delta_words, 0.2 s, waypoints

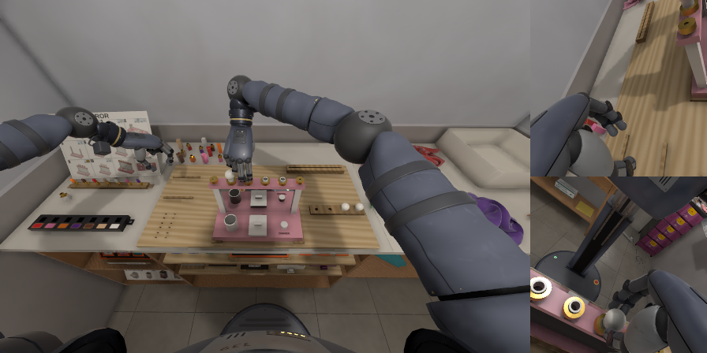R -52 386 365, 1 100 0, -7 0 -100, 22, tips 15 29 124, 24 65 125, 6 66 125, -10 40 63, -21 39 57. L -356 422 435, 0 100 1, -77 0 -64, 35, tips 16 -22 124, 23 -72 125, 6 -72 125, -10 -40 66, -21 -39 59. Base. Head 0 48. Camera 1455, 0 74 67, 100 0 0

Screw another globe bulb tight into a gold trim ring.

R right 0 cw 25 close 15t501511497i499493498m500494498r500500498l501500499 L right 1 close 1t500500500i500500500m500501500r500500499l500500500 B500500500
